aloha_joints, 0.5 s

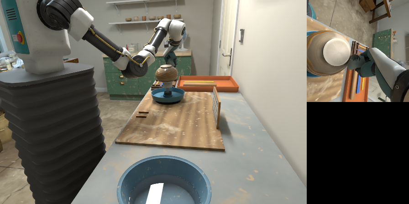R joints 37 20 93 46 -104 -82, 563 -298 197, 38 -22 -90, 9 98 -20, 0, tips 16 46 121, 22 58 125, 4 56 125, -13 51 122, -28 54 109. Torso joints 449. Base. Camera -406 -890 412, 73 58 -36, 60 -80 -5
[0.644, 0.352, 1.615, 0.798, -1.817, -1.428, 0.00, 0.016, 0.046, 0.121, 0.022, 0.058, 0.125, 0.004, 0.056, 0.125, -0.013, 0.051, 0.122, -0.028, 0.054, 0.109, 0.449, 0.000, 0.000, 0.000]

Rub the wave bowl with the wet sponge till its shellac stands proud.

[0.700, 0.353, 1.489, 0.741, -1.799, -1.393, 0.00, 0.018, 0.067, 0.111, 0.020, 0.041, 0.118, 0.004, 0.048, 0.121, -0.013, 0.051, 0.122, -0.028, 0.054, 0.109, 0.449, 0.000, 0.000, 0.000]
